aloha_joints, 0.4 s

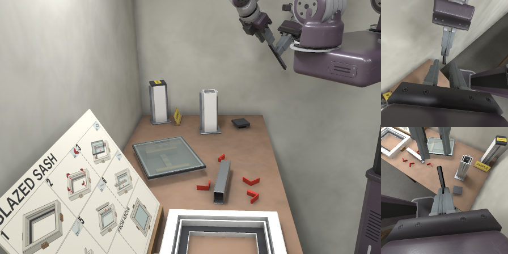R joints -1 1 61 95 75 47 23, 371 -23 311, 7 71 -70, 99 0 10, 3. L joints 3 6 34 115 71 49 24, 365 48 366, 7 -71 -70, -99 0 -10, 28. Torso joints 929. Base. Camera -539 1037 579, 75 -54 -38, -59 -81 -3
[0.051, 0.113, 0.601, 2.014, 1.233, 0.849, 0.422, 0.30, -0.022, 0.016, 1.067, 1.664, 1.304, 0.821, 0.405, 0.03, 0.929, 0.000, 0.000, 0.000]

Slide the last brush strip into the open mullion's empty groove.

[0.052, 0.113, 0.602, 2.014, 1.233, 0.850, 0.421, 0.30, -0.022, 0.015, 1.068, 1.664, 1.305, 0.821, 0.404, 0.00, 0.929, 0.000, 0.000, 0.000]
